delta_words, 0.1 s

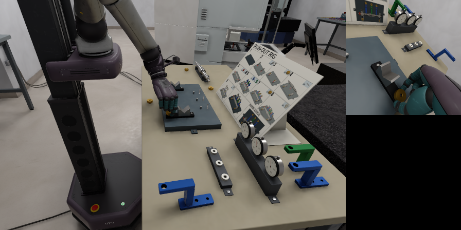R 1 419 668, 2 100 1, 54 0 -84, 12, tips 17 27 125, 15 66 126, 7 43 70, -10 41 63, -22 40 57. Base. Camera 1331, 2 55 84, 100 -4 0

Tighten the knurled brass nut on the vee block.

R away 1 tipaway 0 open 5t497497499i501503500m500500499r500500500l500500500 B500500500
